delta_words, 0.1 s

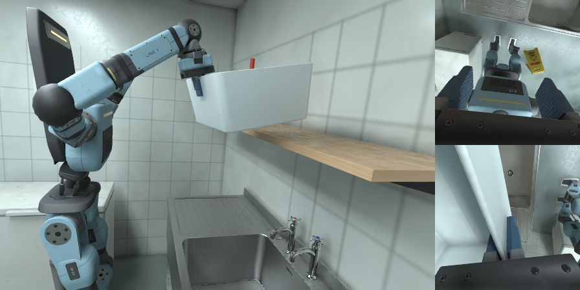R -52 -27 803, 28 95 10, -89 30 -34, 4. L -182 -157 1403, 0 100 0, 25 0 -97, 94. Camera 1620, 1 17 99, 100 -8 0

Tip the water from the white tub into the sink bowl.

R left 42 down 8 near 16 tipaway 1 tipright 2 close 4 L left 2 away 1 tipaway 0
